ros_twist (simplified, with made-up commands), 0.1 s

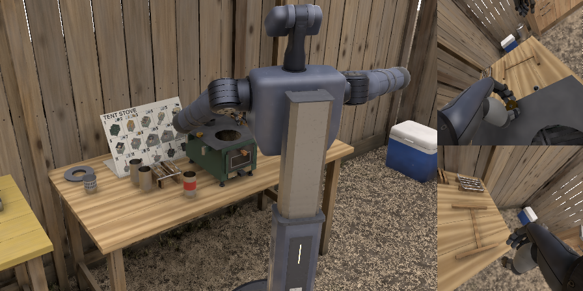R 564 -321 979, 1 0 -100, 87 -50 1, 28, tips 15 25 124, 21 68 125, 4 69 125, -13 69 122, -28 71 109. L 595 52 939, 0 0 -100, -56 83 0, 17, tips 21 -30 124, 23 -61 125, 5 -62 125, -10 -43 56, -22 -42 51. Base. Camera -1336 479 1836, 88 -15 -46, -16 -99 1

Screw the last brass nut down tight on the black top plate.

right_twist: {linear: {x: 0.000, y: 0.000, z: 0.000}, angular: {x: 0.00, y: 0.00, z: 0.00}}
right_gripper: {position: 0.028}
right_thumb: {thumb_x: 0.000, thumb_y: 0.000, thumb_z: 0.000}
right_index: {index_x: 0.000, index_y: 0.000, index_z: 0.000}
right_middle: {middle_x: 0.000, middle_y: 0.000, middle_z: 0.000}
right_ring: {ring_x: 0.000, ring_y: 0.000, ring_z: 0.000}
right_little: {little_x: 0.000, little_y: 0.000, little_z: 0.000}
left_twist: {linear: {x: 0.000, y: 0.000, z: 0.000}, angular: {x: 0.02, y: -0.02, z: -0.06}}
left_gripper: {position: 0.002}
left_thumb: {thumb_x: 0.000, thumb_y: 0.000, thumb_z: 0.000}
left_index: {index_x: 0.000, index_y: 0.000, index_z: 0.000}
left_middle: {middle_x: 0.000, middle_y: 0.000, middle_z: 0.000}
left_ring: {ring_x: 0.000, ring_y: 0.000, ring_z: 0.000}
left_little: {little_x: 0.000, little_y: 0.000, little_z: 0.000}
cmd_vel: {linear: {x: 0.000, y: 0.000}, angular: {z: 0.00}}
